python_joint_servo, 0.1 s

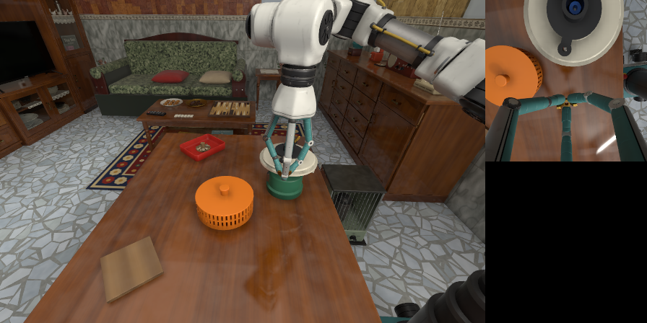R joints 127 50 -112 110 -72 86 93, 472 -170 162, 0 0 -100, -79 61 0, 8, tips 0 -8 199, 9 4 199, -11 7 200. Torso joints 259. Base. Camera 549 249 470, 4 -83 -56, -100 -5 0
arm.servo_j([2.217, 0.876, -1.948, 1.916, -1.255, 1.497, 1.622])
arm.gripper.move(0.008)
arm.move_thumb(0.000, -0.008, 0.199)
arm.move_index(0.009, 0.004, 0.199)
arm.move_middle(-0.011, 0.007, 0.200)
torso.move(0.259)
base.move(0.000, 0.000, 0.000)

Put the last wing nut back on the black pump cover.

arm.servo_j([2.263, 0.991, -1.904, 1.902, -1.246, 1.618, 1.270])
arm.gripper.move(0.000)
arm.move_thumb(0.000, -0.002, 0.197)
arm.move_index(-0.001, 0.002, 0.195)
arm.move_middle(-0.001, 0.001, 0.196)
